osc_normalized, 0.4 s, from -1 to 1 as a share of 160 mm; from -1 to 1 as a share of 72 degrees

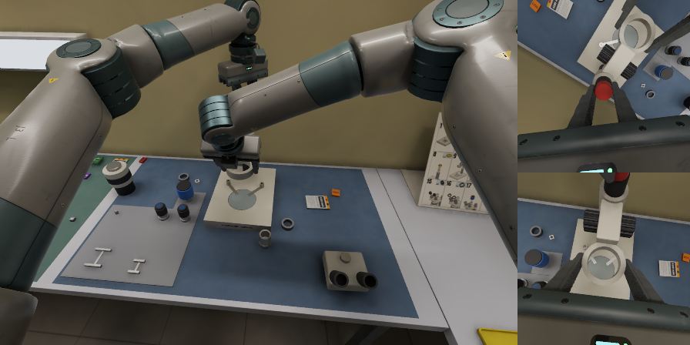R 634 105 163, 53 -1 -85, -2 -100 0, 80. L 763 102 247, 0 0 -100, -67 74 0, 33. Base. Camera 141 8 579, 75 7 -66, 9 -100 0

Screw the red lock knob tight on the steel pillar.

[0.000, 0.000, 0.000, 0.000, 0.000, 0.000, -0.22, -0.002, 0.000, -0.001, 0.001, 0.000, 0.400, 0.26, 0.000, 0.000, 0.000]
